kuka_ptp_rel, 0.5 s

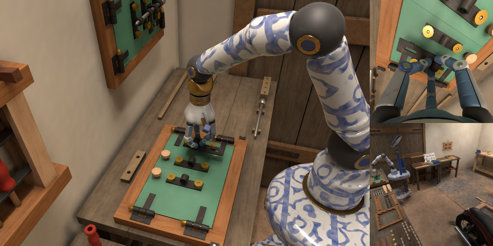R joints -26 24 -42 113 24 53 -27, 457 -47 891, -2 7 -100, 100 -4 -2, 10, tips 0 -7 145, 14 7 146, -13 7 146. Torso joints 464. Base. Camera 273 645 1557, 24 -73 -64, -95 -30 -1

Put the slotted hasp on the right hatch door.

PTP_REL {A1 0.01, A2 0.52, A3 0.19, A4 0.72, A5 0.83, A6 -1.27, A7 -1.08}
GRIP(0.0)
